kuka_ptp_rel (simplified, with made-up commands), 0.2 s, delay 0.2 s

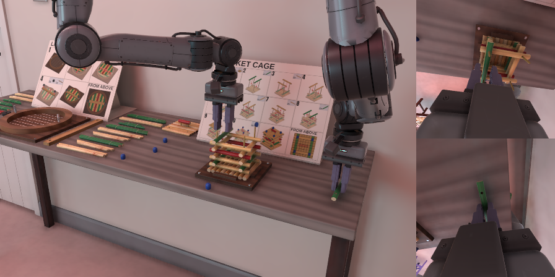R joints -16 16 0 86 -38 -65 43, 291 -310 27, 0 0 -100, -5 -100 0, 12. L joints -7 7 -45 99 10 -90 35, 289 20 133, 0 0 -100, 0 -100 0, 24. Torso joints 650. Base. Camera -629 -400 501, 83 42 -38, 46 -89 1

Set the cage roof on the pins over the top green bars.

R: PTP_REL {A1 -1.13, A2 -3.03, A3 -0.69, A4 5.53, A5 -1.40, A6 -5.05, A7 1.67}
R: GRIP(0.0)
L: PTP_REL {A1 -0.33, A2 -2.38, A3 10.11, A4 -0.90, A5 -7.60, A6 -0.20, A7 -15.23}
L: GRIP(29.8)
